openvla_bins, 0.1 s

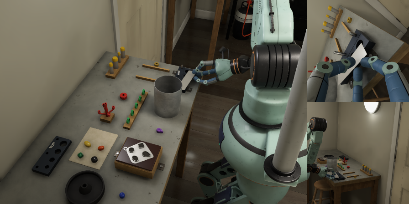R 182 -114 1206, -86 15 49, 42 76 50, 12, tips 0 -14 147, 12 8 146, -12 7 146. Base. Camera 783, 1 -72 -69

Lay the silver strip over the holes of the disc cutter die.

126 130 126 131 125 132 21 128 128 128 128 128 128 128 128 128 128 128 128
